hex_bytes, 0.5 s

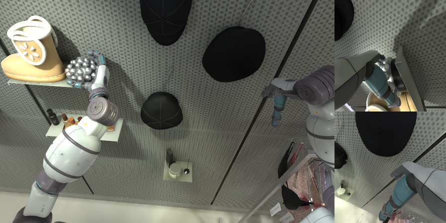R 398 596 550, 0 100 2, 8 -2 100, 119, tips 21 -14 152, 30 130 154, 6 130 155. L -327 553 700, -85 3 52, -49 31 -82, 119, tips 21 9 152, 30 -130 152, 6 -132 152. Camera 2473, 2 75 66, 100 -2 0

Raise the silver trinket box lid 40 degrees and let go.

8008008008008008000008008008008008008008008008008018058048008008001B18016FE8417FB8A683480187281B
